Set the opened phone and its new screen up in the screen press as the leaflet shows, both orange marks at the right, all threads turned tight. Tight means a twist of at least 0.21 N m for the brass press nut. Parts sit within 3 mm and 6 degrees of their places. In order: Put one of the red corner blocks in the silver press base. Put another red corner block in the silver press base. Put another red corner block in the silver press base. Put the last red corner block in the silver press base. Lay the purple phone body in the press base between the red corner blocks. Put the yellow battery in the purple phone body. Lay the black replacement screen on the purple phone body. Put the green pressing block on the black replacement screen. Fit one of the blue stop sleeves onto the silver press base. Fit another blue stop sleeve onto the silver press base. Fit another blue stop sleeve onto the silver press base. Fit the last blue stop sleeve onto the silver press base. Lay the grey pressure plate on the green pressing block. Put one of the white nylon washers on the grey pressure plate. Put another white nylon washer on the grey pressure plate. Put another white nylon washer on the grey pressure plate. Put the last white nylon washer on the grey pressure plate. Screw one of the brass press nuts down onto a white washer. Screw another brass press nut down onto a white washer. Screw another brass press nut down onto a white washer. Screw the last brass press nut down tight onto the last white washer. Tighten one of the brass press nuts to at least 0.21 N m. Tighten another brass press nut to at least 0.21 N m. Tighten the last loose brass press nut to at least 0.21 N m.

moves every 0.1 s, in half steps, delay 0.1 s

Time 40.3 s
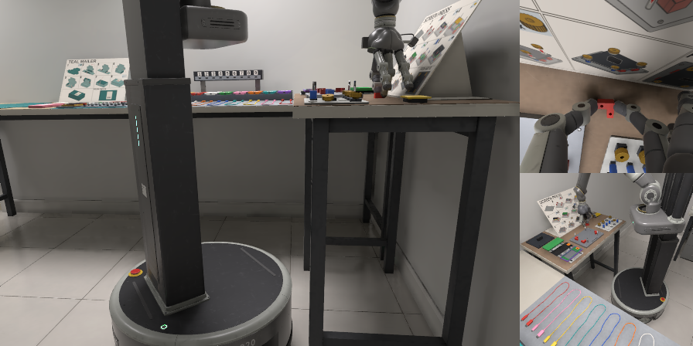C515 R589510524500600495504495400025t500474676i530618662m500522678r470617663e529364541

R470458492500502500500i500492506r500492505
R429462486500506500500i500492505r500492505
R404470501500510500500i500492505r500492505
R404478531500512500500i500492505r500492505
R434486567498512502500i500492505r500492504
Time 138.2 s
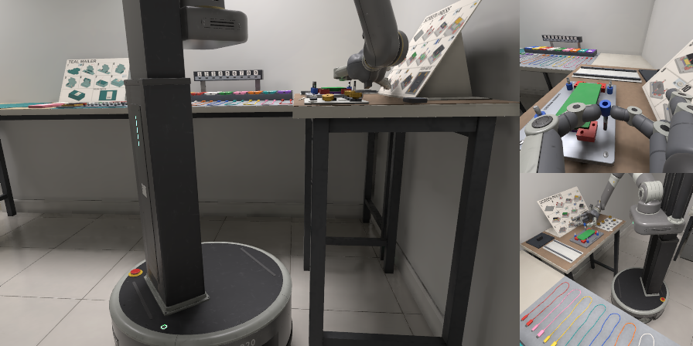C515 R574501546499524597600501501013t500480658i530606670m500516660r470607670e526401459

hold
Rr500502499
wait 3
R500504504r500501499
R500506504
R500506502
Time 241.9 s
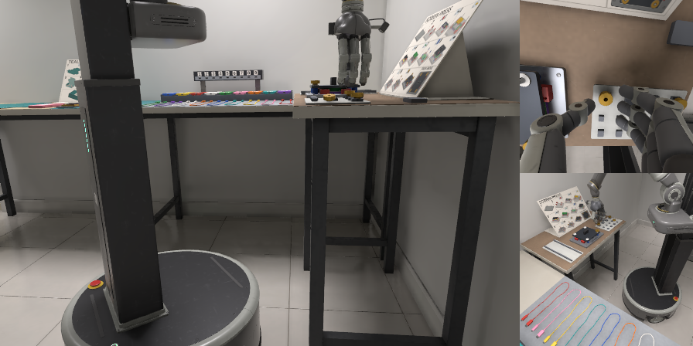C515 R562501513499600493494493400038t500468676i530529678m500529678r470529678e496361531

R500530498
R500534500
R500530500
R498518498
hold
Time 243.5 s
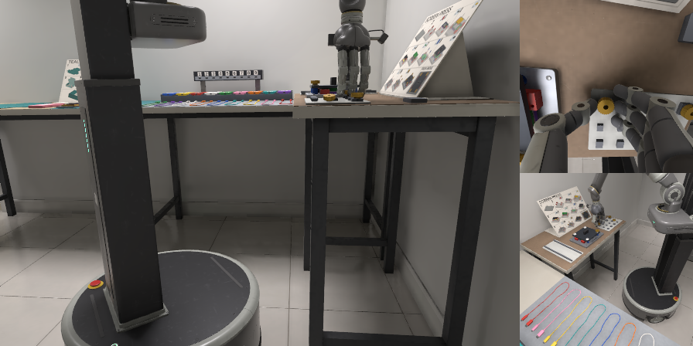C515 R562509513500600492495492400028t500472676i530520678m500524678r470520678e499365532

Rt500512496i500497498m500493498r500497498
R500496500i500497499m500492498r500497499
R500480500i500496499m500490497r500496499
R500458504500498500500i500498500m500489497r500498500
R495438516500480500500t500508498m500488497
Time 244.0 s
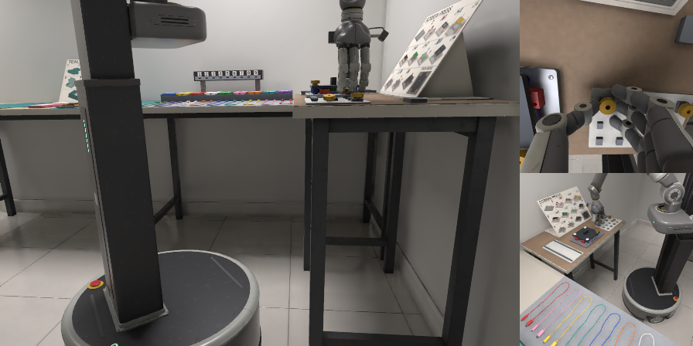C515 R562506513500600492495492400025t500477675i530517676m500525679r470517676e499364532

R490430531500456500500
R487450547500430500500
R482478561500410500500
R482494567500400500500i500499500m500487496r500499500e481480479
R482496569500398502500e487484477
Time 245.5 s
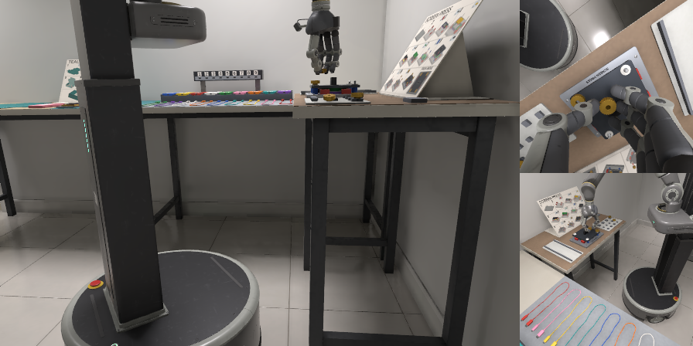C515 R549492563504600506557493582025t500477675i530515676m500526679r470515676e488352520

R484502565500404500500
R487506557500414502500
R490518541500440502500
R495528522502468500500i500499500m500486496r500499500
R498520508502488500500
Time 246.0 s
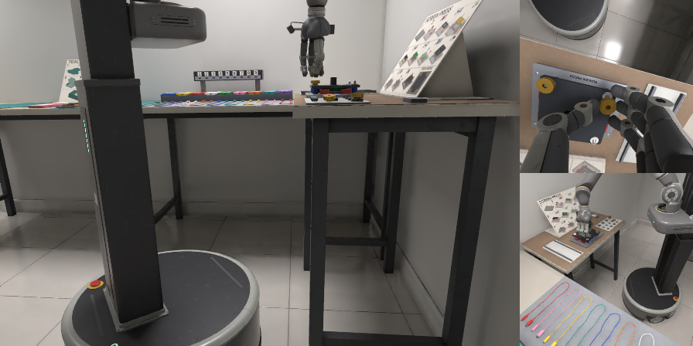C515 R545495578498600507485493599025t500477675i530515676m500526679r470515676e496358521

hold
hold
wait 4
R500502498
R502506496502500500500
R502508496
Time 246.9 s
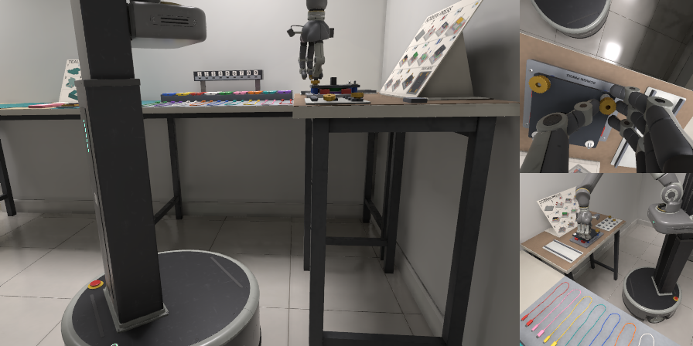C515 R545497578498600507482492598025t500477675i530515676m500525679r470514676e497360521

R500508498502500500500
R500508500
R500506502
R500506500
R500508500
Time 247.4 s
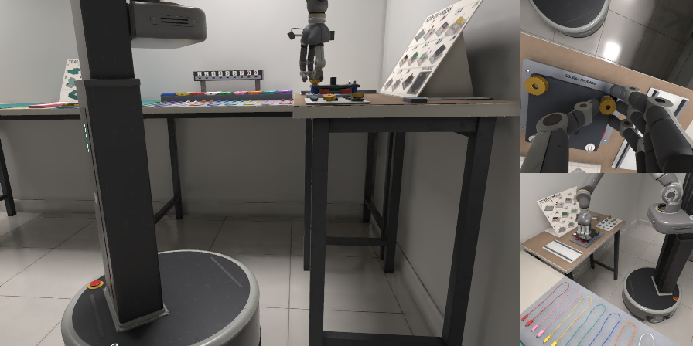C515 R545499578498600509482491598025t500477675i530515676m500525679r470514676e499361520

R498506500
hold
hold
R500502500500514500500
R498502500500534500500
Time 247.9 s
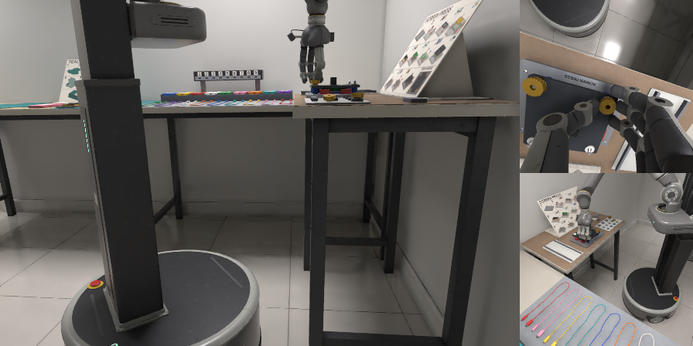C515 R545500578498600509484491598025t500477675i530515676m500525679r470514676e499361521

R498500500498562500500
R498500502496588500500
R498502502496598502500m500485496
R498502502496602502500
R498500502496606502500
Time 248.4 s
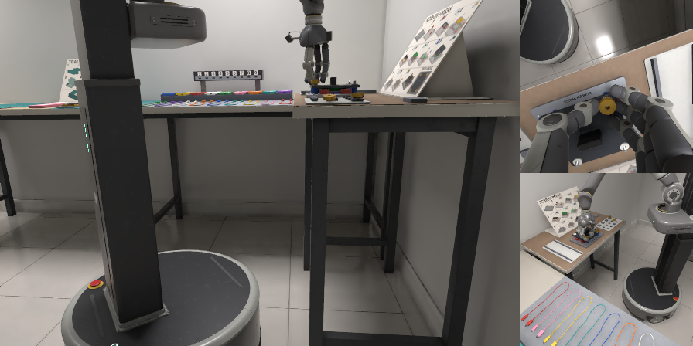C515 R545500578503600506554493584025t500477675i530515676m500525679r470514676e493358529

R498500504496610504500
R500502504498612504500
R500502504498614504500
R500502504500614506500
R500502504502612506500
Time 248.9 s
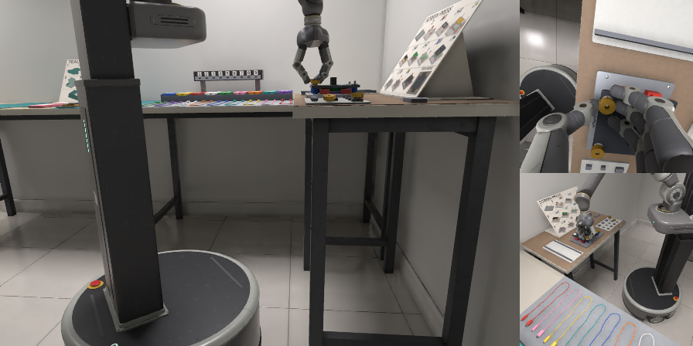C515 R545500579502600500600498492025t500476676i530515676m500524679r470514676e486358543

R500502502502614504500e488508529
R500502502500614502500
R502502502500614500500
R502502502500612500500
R502502502500612500500
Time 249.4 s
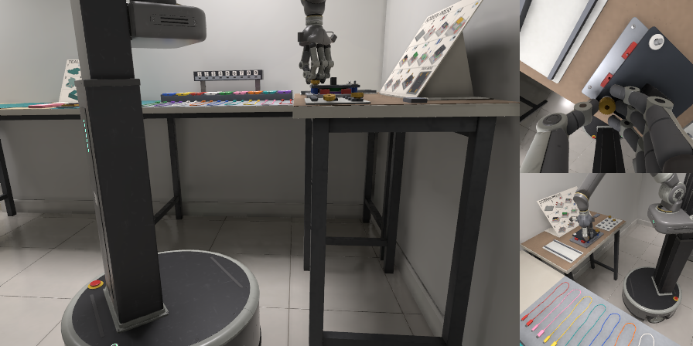C515 R545500579500600500538500408025t500476676i530515676m500524679r470514676e481360553

R504502502500614500500
R504502502500614500500
R504502500500612500500
R504502498500612500500
R502502498500614498500e476520535
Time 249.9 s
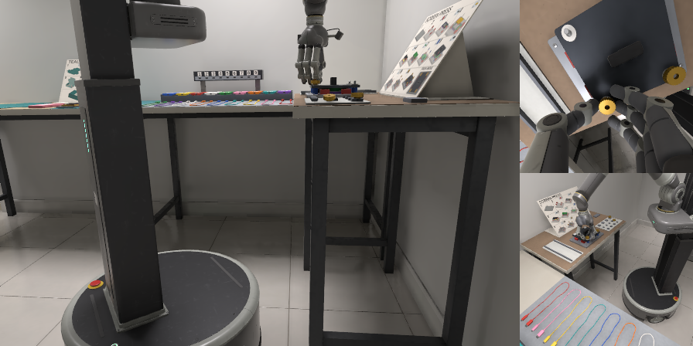C515 R545500579499600500435499424025t500476676i530515676m500524679r470514676e474365564

R502502498500614498500
R502502496500614500500
R502502498500588500500
R502502498500540500500
hold
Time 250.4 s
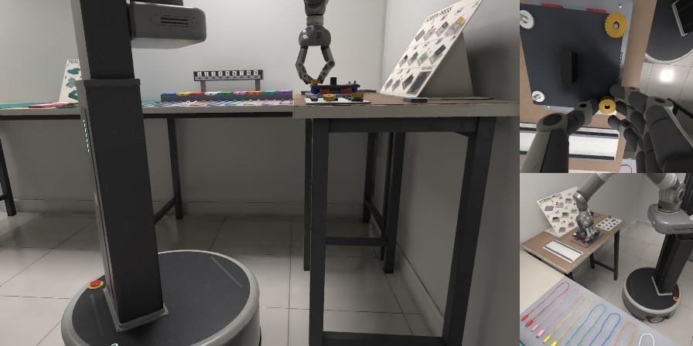C515 R545500579500600500400500508025t500476676i530515676m500524679r470514676e467371574

Rt500508498m500487495
Rm500486495
Rt500504499m500493498
R498500498t500500499m500500501e494502508
R498500498500492500500t500498500i500502500m500501500r500502500e489506511
R496498498500476500500t500497500i500503500m500502500r500503500e494502504
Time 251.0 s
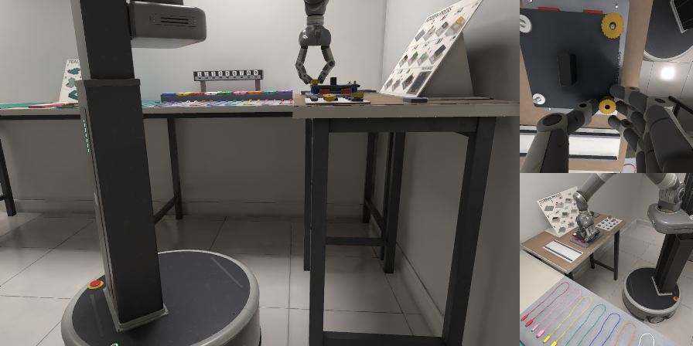C515 R545500579500600500400500508027t500475676i530515676m500526679r470514676e467372575

R498498498500450500500t500497500i500505500m500503500r500505500
R498498498500416500500t500493500i500511501m500506500r500511501
R498498500500396500500i500511501m500504499r500511501
R500498500500390500500t500497500m500501499r500509501
R500500500500390500500i500504501
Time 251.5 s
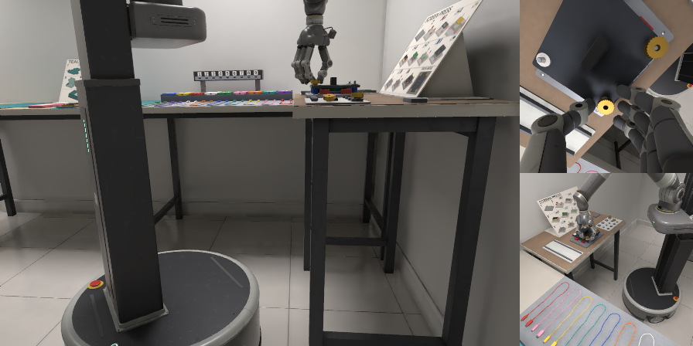C515 R545500579500600500419500441039t500468676i530526677m500530679r470526677e469368571

R502500500500390500500i500502501
R502500500502390500500r500501501
R500500498502390500500i500501500
R500498498500390500500
R500498500500390500500
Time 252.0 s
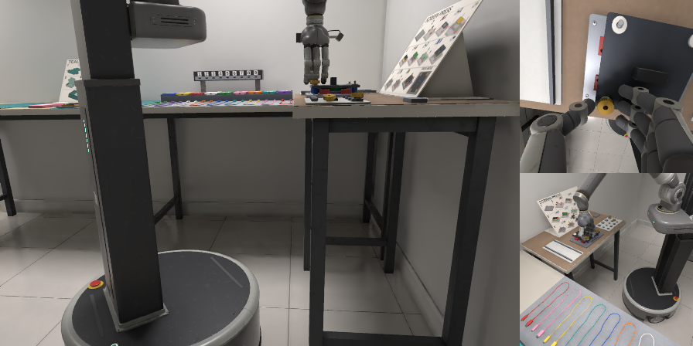C515 R545500578500600500513500401039t500468676i530529678m500530678r470529678e477362559

R502500502500392500500
R502500500500392500500
R500500500500390500500
R500500500500390500500
R500500500500390500500
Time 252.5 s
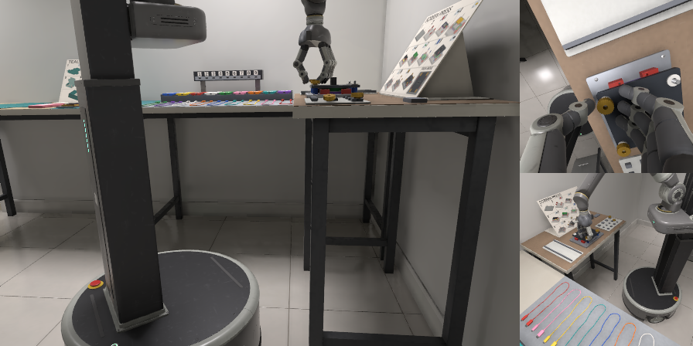C515 R545500579500600500593500464038t500468676i530529678m500530678r470529678e483360549

R500500500500392502500
R500500500500392502500
R500500502500390500500
R498500502500390500500
R498500500500390500500
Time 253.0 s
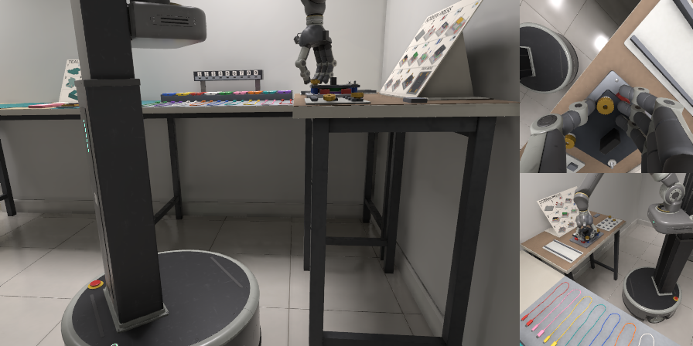C515 R545500579500600500576500564038t500468676i530529678m500530678r470529678e489359540

R500500498500390500500
R500500500500390500500
R498500500500392500500
R498500500500392500500
R500500498500390500500
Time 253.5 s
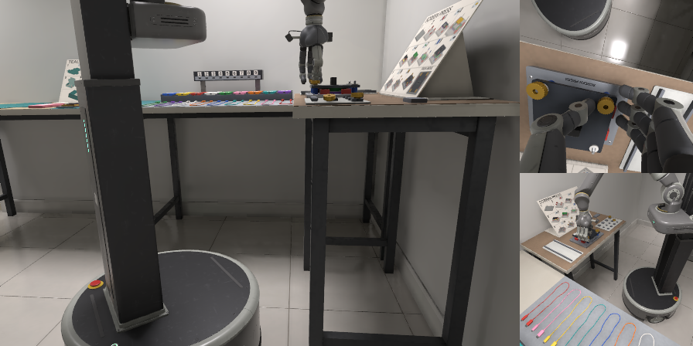C515 R545500579501600500481500598038t500468676i530529678m500530678r470529678e495360531

R500500498500390500500
R498500500500392500500
R498500500498394500500
R500500500498396500500
R500500500500396500500
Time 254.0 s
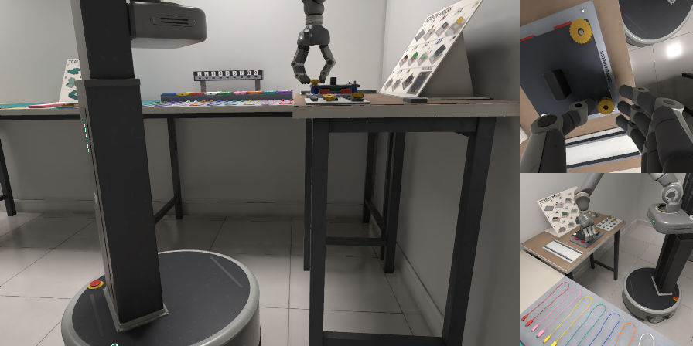C515 R545500579501600500405500532038t500468676i530529678m500530678r470529678e500363522

R500502498500394502500e531524454
R498504498500392502500e548546427
R502504498500408500500e548554425
R504502500502452498500
R500500502500488500500
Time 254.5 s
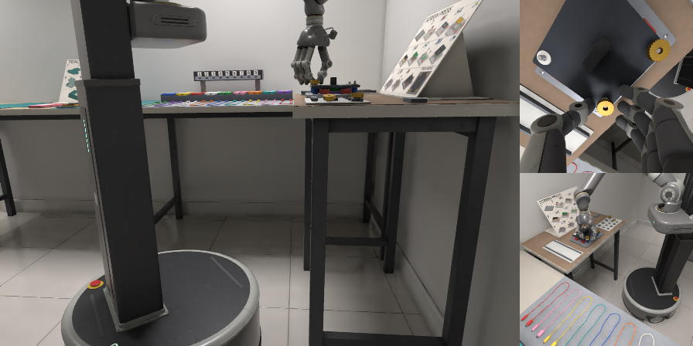C515 R545501578500600500417500444038t500468676i530529678m500530678r470529678e510372507

hold
hold
hold
Rt500503500i500498500m500497500r500497500
Rt500511500i500490500m500489500r500494500
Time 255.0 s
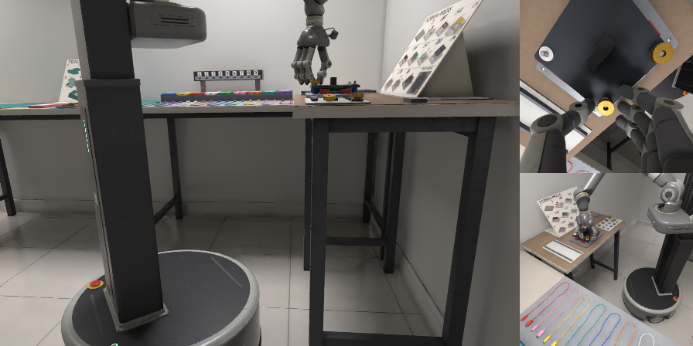C515 R545501579500600500418500442038t500468676i530529678m500530678r470529678e511373506

R500500500500502500500t500505500i500490500m500494500
R500500500500506500500t500505500i500495500m500494500r500494500
R500500500500520500500t500500499i500497500m500499500r500495500
R500500500500538500500t500509497i500498499m500495498r500497499
R498502500500568500500t500517494i500494497m500491496r500495497e476470535
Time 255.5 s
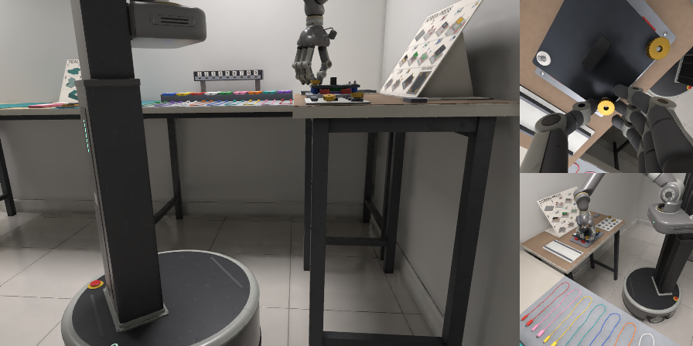C515 R545501579500600500412500452027t500473676i530520678m500524679r470521678e511373507

R498500500500592500500t500520493i500492497m500488496r500493497e458454564
R498498502500602500500i500494498r500495498
R496498502500606500500t500516494
R496498500500606500500t500515495i500499500m500487496
R496498502500606500500t500512495i500501500m500487496r500501500
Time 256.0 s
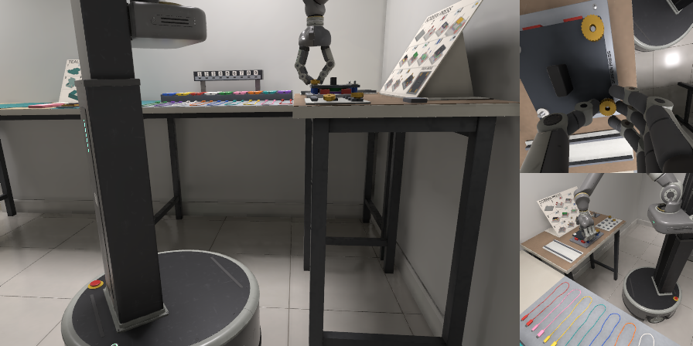C515 R545501578500600500408500540024t500478675i530513675m500525679r470515675e504365518

R496498504500606500500t500511496i500501501r500501501
R498498504500608500500i500502501m500488497
R498500504500610500500t500510497r500501501
R500498504500610498500
R500498504500610500500m500489497r500501500
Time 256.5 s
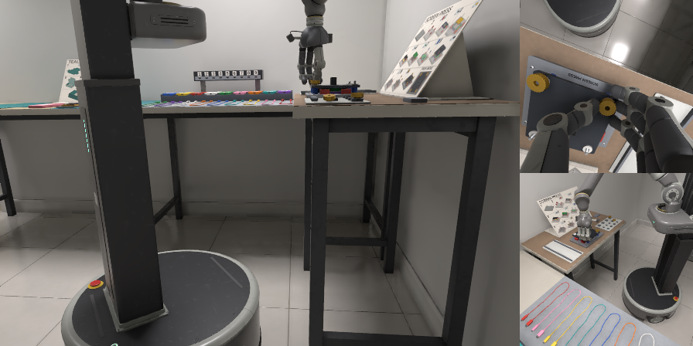C515 R545501578500600500488500599024t500477676i530514676m500524679r470516676e498362526

R502500504500610500500t500509497
R502500504500610500500i500501501m500490497r500501500
R502500502500610500500r500501500
R504500502500610500500t500509497i500501500
R504500502500610500500
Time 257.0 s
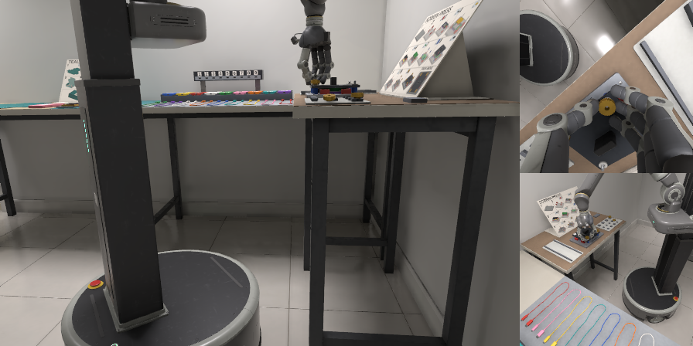C515 R545501579500600500581500559024t500477676i530516677m500524679r470517676e492360536

R504500500500610498500m500491497
R504500500498610498500
R504500498500610500500
R504500498500610500500
R502500498500610500500t500511496m500490497
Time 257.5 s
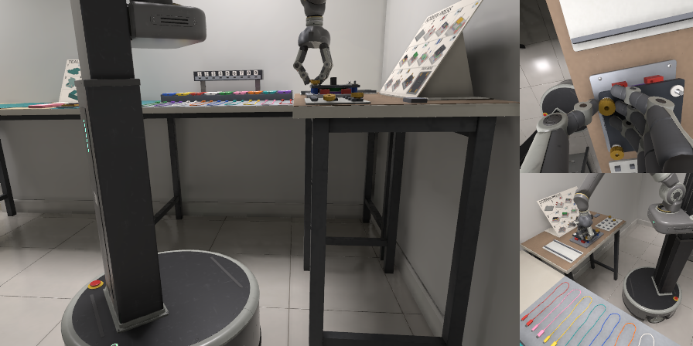C515 R545501579500600500591500458024t500476676i530516676m500524678r470517676e486360545

R502500498500610500500
R502500496500610500500
R500500496500610500500
R500500496498610500500
R500500496498610500500i500499500r500499500
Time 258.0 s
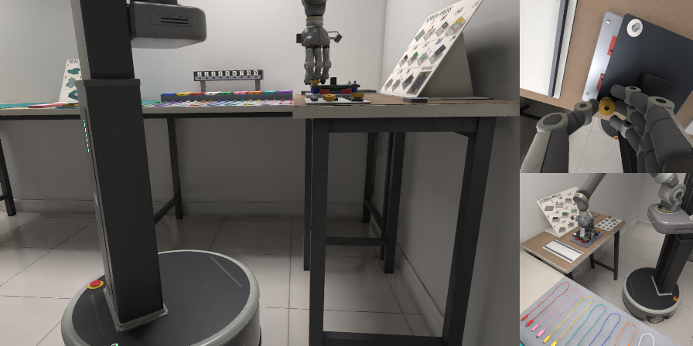C515 R545501579500600501508501400024t500476676i530516676m500524678r470517676e480361555

R498500496500610500500
R498500496500612500500
R498500498500610500500
R498500498500610500500
R496500498500610500500
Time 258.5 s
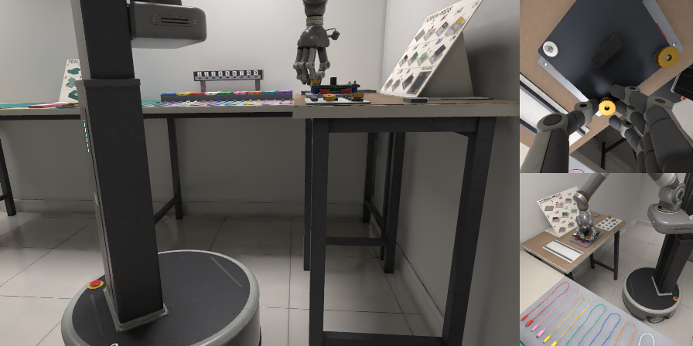C515 R545501579500600500416500445024t500476676i530515676m500524678r470516676e472366567

R496502498500608502500
R496500500500576502500t500510497i500501500r500501500
R496500500500532500500
hold
hold
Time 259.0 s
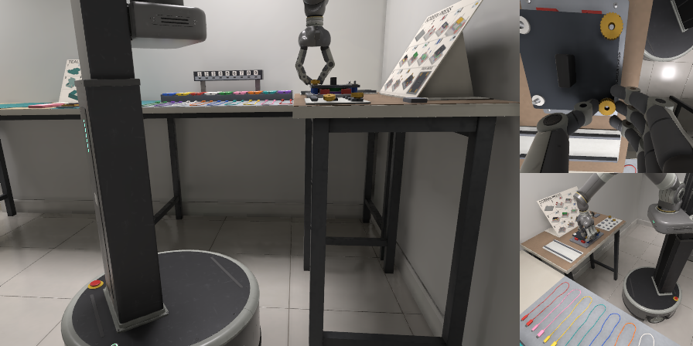C515 R545501579500600501400500509024t500476676i530516676m500524679r470517676e466372576

Rt500506498m500494498
R496500500500494502500t500501500m500498500
R496498500500482502500t500499500i500501500m500501500r500501500e496504506
R498496500500464500500t500498500i500503500m500502500r500503500
R498498500500432500500t500497499i500504500m500504499r500504500
R498498498500404500500t500496499i500508500m500505499r500506500
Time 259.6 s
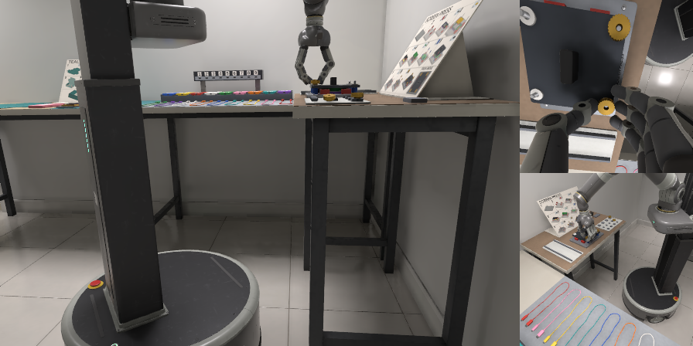C515 R545501579500600500400500495028t500474677i530517676m500525679r470518676e466372576

R500500498500392500500t500494499i500509501m500504500r500508501
R500500500500390500500t500496500i500508501r500507501
R502498500500390500500t500498500i500506501m500501500r500505501
R502498498500390500500r500503501
R502500498500390500500i500502501
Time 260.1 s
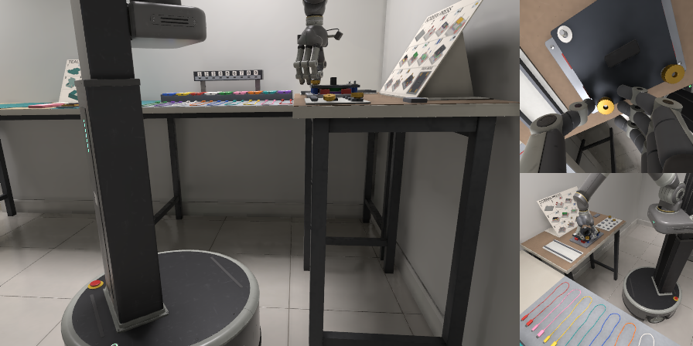C515 R545501579500600500451500413038t500468676i530527677m500530678r470527677e473365565

R500500500500390500500
R500498500500390500500
R500498500500390500500
R502500500500390500500
R502500500500390500500
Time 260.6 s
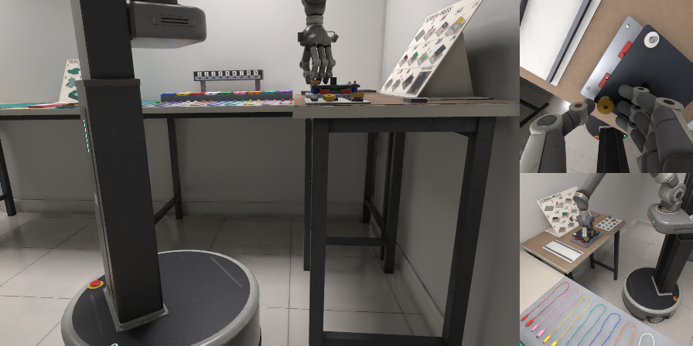C515 R545500578500600499553499415038t500468676i530529678m500530678r470529678e480361555

R500498502500390502500
R498500500500392502500
R500500500500392500500
R500500500500390500500
R500500500500390500500
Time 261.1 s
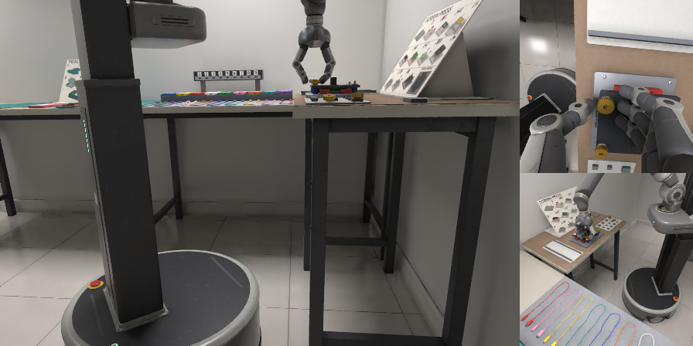C515 R545500579500600499600500505038t500468676i530529678m500530678r470529678e486359545

R500500500500390502500
R500500500500392502500
R500500500500392500500
R498500500500390500500
R498500500500390500500
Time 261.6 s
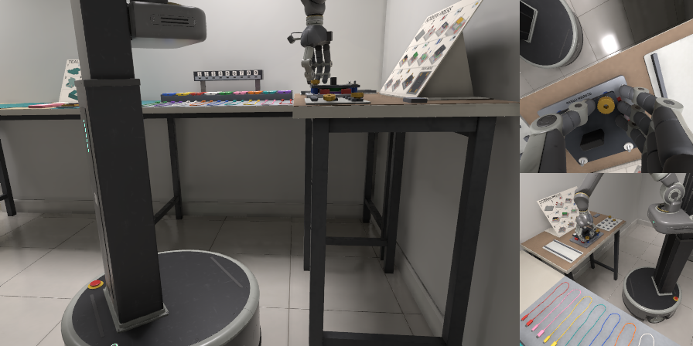C515 R545500579500600500543500590038t500468676i530529678m500530678r470529678e492360536

R500500500500390500500
R500500500500390500500
R498500500500390500500
R498500500500390500500
R500500498500394500500
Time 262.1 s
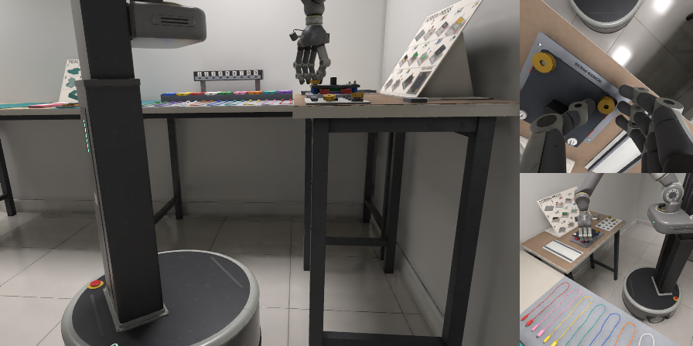C515 R545500579501600500442500581038t500468676i530529678m500530678r470529678e498361526

R500500498498396500500
R500500500500396500500
R498500500500396502500e524518465
R498502498500392500500e537534444
R500504498500394500500e553554421
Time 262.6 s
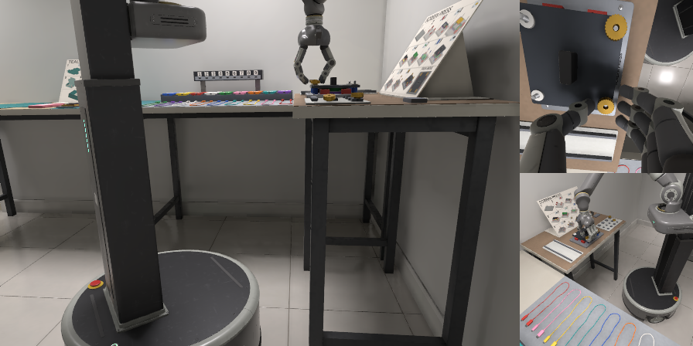C515 R545500579500600500400500492038t500468676i530529678m500530678r470529678e503365517

R502502498500430500500e540546440
R504500500500474500500
hold
hold
hold
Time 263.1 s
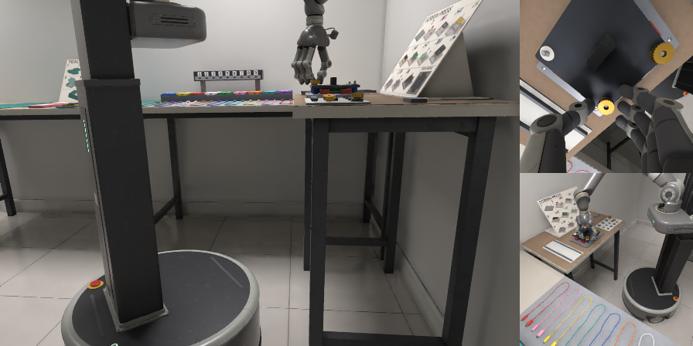C515 R545501579500600500419500442038t500468676i530529678m500530678r470529678e511373506

hold
Rt500506500i500493500m500493500r500494500
Rt500502500i500499500m500499500r500499500
R500500498500502500500t500509498i500495499m500495499r500495499
R500500500500506500500t500505500i500495500m500495500r500495500
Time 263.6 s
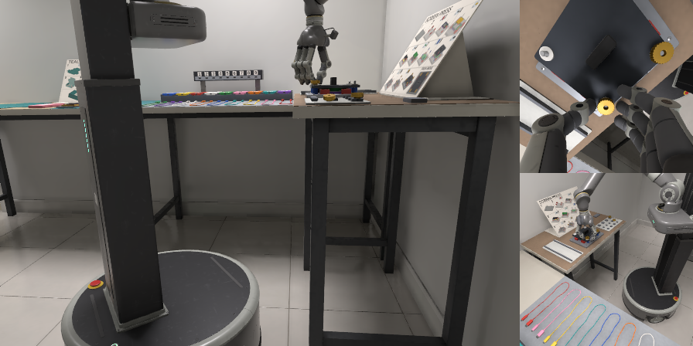C515 R545501579500600500418500442032t500471676i530526678m500526678r470526678e511373506

R500500500500520500500r500496500
R498500500500538500500t500498500i500496500m500496500r500496500
R498500500500566500500t500504499i500499499m500498499r500499500e474468539
R498500500500592500500t500513496i500495498m500494498r500495499e465460554
R500498504500604498500t500522492i500492497m500491497r500492497
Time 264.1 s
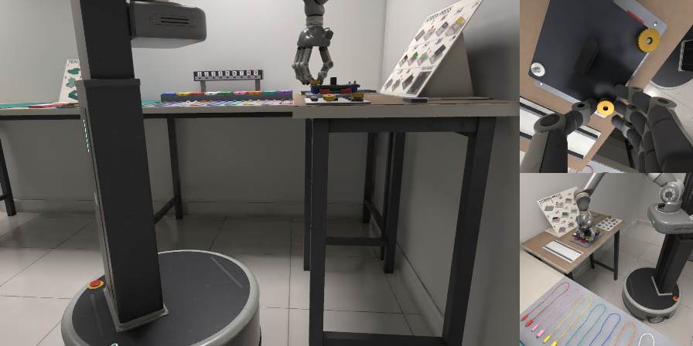C515 R545501578499600500404500471027t500473676i530521678m500523678r470521678e508370510

R500498502500604500500t500522491i500491497m500489496r500491497
R498498500500604500500t500520492i500493498m500486496r500493498
R496498502500604500500t500516494i500497500r500497500
R494498504500606500500t500513495
R496500504500608500500t500512496i500501501m500485496r500501501
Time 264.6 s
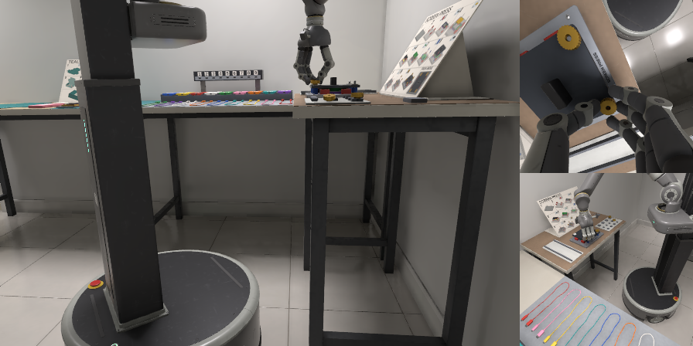C515 R545501578500600500424500565024t500479674i530511675m500525679r470511675e502364520

R498500504500608500500t500511496i500502500m500486496r500502500
R500500506500610500500t500510497i500503501m500488497r500503501
R500500506500610500500t500509497
R502500504500610500500t500509497
R502500504500608498500t500509497m500489497r500501500
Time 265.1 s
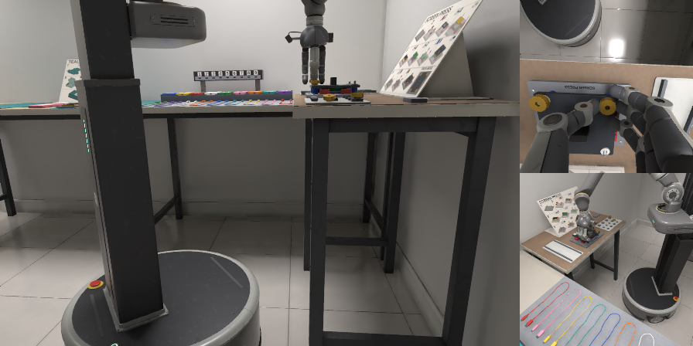C515 R545501578500600500520500598024t500477675i530514676m500525679r470514676e497361529

R502500504500608498500i500501500m500490497r500501500
R502500502500610500500t500509497
R504500502500610500500r500501500
R504500502500610500500
R504500500500610500500
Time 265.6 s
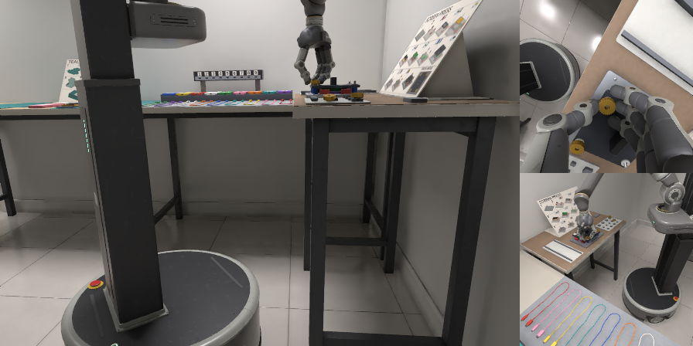C515 R545501579500600500595501530024t500477675i530515676m500524679r470515676e491360538

R504500498500608498500t500510497e482500527
R504500498500610498500m500490497
R504500498500610500500
R502502498500610500500
R502502496500610500500
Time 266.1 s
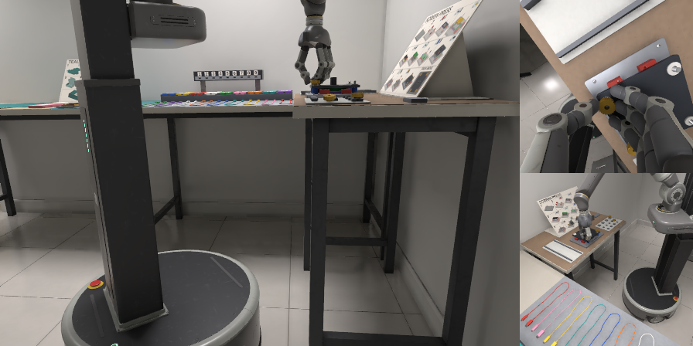C515 R545501579499600500573501431024t500476676i530515676m500524679r470516676e485360547

R502500496498610500500
R500502496498608500500
R500502496500608500500
R500502494500610500500t500509497
R498502496498610502500
